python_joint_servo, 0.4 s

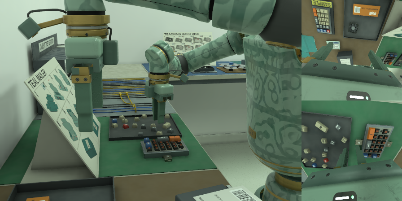R joints 69 27 -65 112 119 -138 -76, 438 -96 77, 1 1 -100, -40 92 0, 25. L joints 118 49 -97 70 142 -124 64, 575 385 257, 0 0 -100, 0 -100 0, 110. Torso joints 269. Base. Camera 495 866 408, -3 -96 -27, -100 3 0
right.servo_j([1.211, 0.471, -1.137, 1.963, 2.070, -2.401, -1.325])
right.gripper.move(0.025)
left.servo_j([2.067, 0.862, -1.698, 1.229, 2.485, -2.169, 1.125])
left.gripper.move(0.110)
torso.move(0.269)
base.move(0.000, 0.000, 0.000)

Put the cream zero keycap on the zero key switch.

right.servo_j([0.987, 0.716, -0.936, 2.161, 2.083, -2.470, -1.874])
left.servo_j([2.069, 0.863, -1.699, 1.230, 2.485, -2.170, 1.127])
